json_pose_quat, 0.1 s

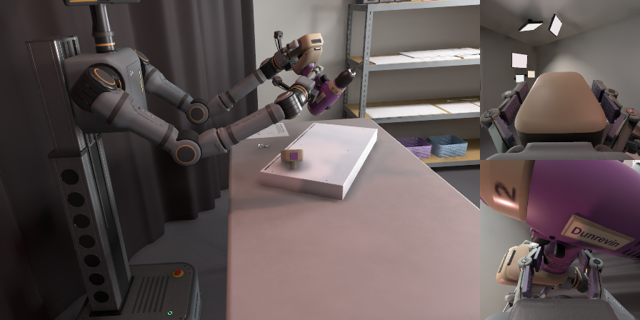R 730 9 1117, 52 84 17, -25 34 -91, 49. L 711 23 1230, 51 -73 47, -83 -56 2, 103. Camera 469 -1219 1357, -1 92 -39, 100 -2 -6
{"right": {"position": [0.730, 0.009, 1.117], "rotation": [0.764, -0.570, 0.297, -0.057], "gripper": 0.049}, "left": {"position": [0.711, 0.023, 1.230], "rotation": [0.404, 0.461, -0.234, 0.755], "gripper": 0.103}}

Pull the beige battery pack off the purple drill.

{"right": {"position": [0.727, 0.011, 1.121], "rotation": [0.760, -0.580, 0.286, -0.067], "gripper": 0.033}, "left": {"position": [0.711, 0.022, 1.232], "rotation": [0.403, 0.461, -0.235, 0.755], "gripper": 0.063}}
